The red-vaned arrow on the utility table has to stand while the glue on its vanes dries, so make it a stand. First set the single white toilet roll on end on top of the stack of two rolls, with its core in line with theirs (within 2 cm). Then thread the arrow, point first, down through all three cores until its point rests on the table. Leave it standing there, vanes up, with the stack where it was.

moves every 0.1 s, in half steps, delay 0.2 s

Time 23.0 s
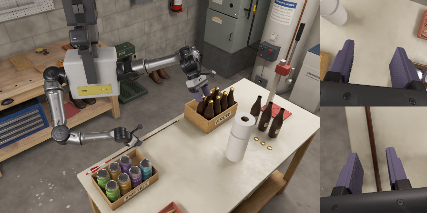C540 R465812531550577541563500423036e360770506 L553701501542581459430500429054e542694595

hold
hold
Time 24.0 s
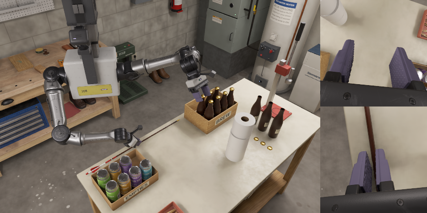C540 R465813531550577541563500422008e360770506 L553701501542581459430500429054e542694595

hold
hold
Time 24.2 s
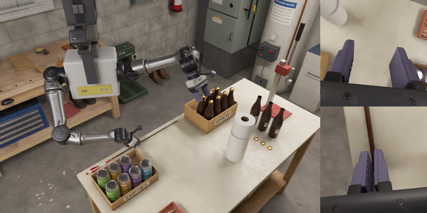C540 R465813531550577541563500422006e360770506 L553701501542581459430500429054e542694595

R500482500
R500462500
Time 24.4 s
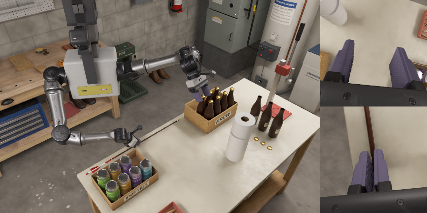C540 R465813531550577541563500422006e360770506 L553701501542581459430500429054e542694595

R500438500
R500424500
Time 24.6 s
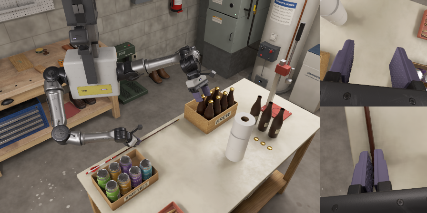C540 R465811531550576541563500422006e360770506 L553701501542581459430500429054e542694595

R500406500
R501394498
